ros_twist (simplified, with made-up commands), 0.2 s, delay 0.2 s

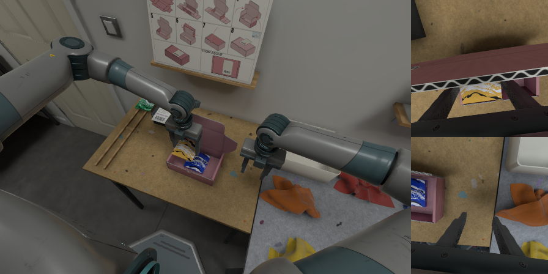R 506 -288 142, 0 0 -100, -6 -100 0, 60. L 536 -2 106, 0 1 -100, -5 -100 -1, 94. Base. Camera 163 -218 791, 54 19 -82, 34 -94 1

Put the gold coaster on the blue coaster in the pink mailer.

right_twist: {linear: {x: 0.000, y: 0.000, z: 0.000}, angular: {x: 0.00, y: 0.00, z: 0.00}}
right_gripper: {position: 0.060}
left_twist: {linear: {x: 0.007, y: -0.012, z: -0.137}, angular: {x: 0.00, y: 0.00, z: 0.00}}
left_gripper: {position: 0.085}
cmd_vel: {linear: {x: 0.000, y: 0.000}, angular: {z: 0.00}}
